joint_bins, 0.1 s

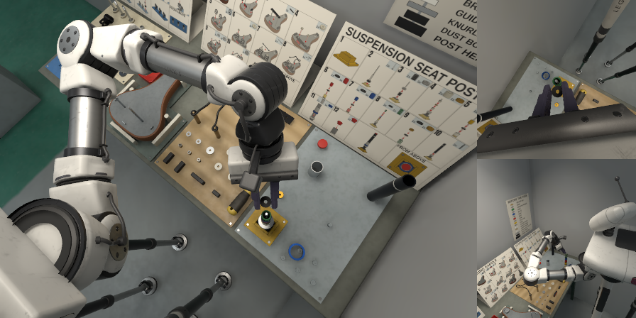R joints -46 96 72 128 -133 -81 -124, 486 -192 292, -42 -35 -84, -64 77 -1, 21. Torso joints 663. Base. Camera 423 -232 790, 19 26 -95, 60 -80 -9

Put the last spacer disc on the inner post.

129 129 128 130 128 131 125 1 128 128 128 128
